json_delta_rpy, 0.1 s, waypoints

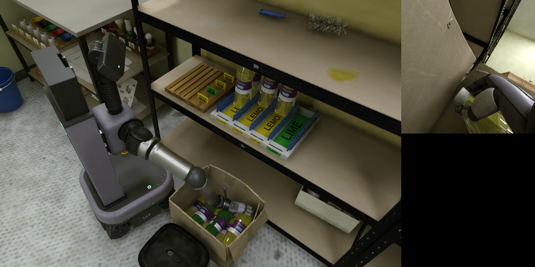R 420 -539 205, 58 -40 -71, 26 -74 62, 25, tips 12 20 104, 16 59 105, 3 56 104, -11 63 102. Base. Camera -167 -947 1521, 39 55 -74, 82 -58 0

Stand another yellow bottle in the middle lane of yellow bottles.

{"arm": {"position": {"x": -3.1, "y": 11.2, "z": 78.2}, "rotation": {"roll": 6.0, "pitch": -18.1, "yaw": 1.2}, "grip": 0.13, "thumb": {"thumb_x": 3.9, "thumb_y": 28.4, "thumb_z": -10.1}, "index": {"index_x": 0.2, "index_y": -17.6, "index_z": -5.2}, "middle": {"middle_x": 0.3, "middle_y": -6.2, "middle_z": -2.1}, "ring": {"ring_x": 0.4, "ring_y": -5.1, "ring_z": -1.3}}, "base": {"forward": 0.2, "left": 0.4, "turn_left": -0.1}}
